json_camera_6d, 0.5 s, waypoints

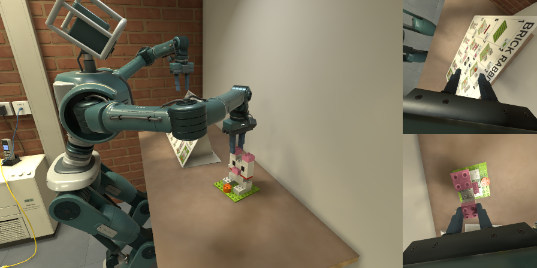R 134 57 824, 0 92 39, -83 22 -52, 30. L -95 -231 1085, 0 92 39, 83 -22 52, 40. Base. Camera 1287, 0 -92 -39
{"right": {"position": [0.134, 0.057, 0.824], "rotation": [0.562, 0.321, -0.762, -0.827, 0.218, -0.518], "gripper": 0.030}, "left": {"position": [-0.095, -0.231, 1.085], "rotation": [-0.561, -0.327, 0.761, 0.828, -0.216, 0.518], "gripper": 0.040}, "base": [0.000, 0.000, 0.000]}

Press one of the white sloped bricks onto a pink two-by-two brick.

{"right": {"position": [0.133, 0.050, 0.821], "rotation": [0.562, 0.321, -0.762, -0.827, 0.218, -0.518], "gripper": 0.045}, "left": {"position": [-0.095, -0.231, 1.085], "rotation": [-0.561, -0.327, 0.761, 0.828, -0.216, 0.517], "gripper": 0.040}, "base": [0.000, 0.000, 0.000]}
